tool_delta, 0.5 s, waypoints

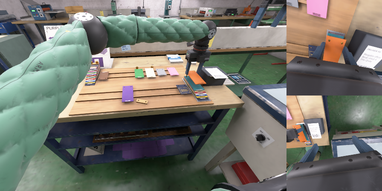R 561 92 607, 0 100 0, 97 0 24, 110. L 287 325 587, 0 100 0, 100 0 10, 57. Camera 400, 0 65 76, 100 1 0

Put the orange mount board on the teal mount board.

R501500500500500500500 L499500533500500500496
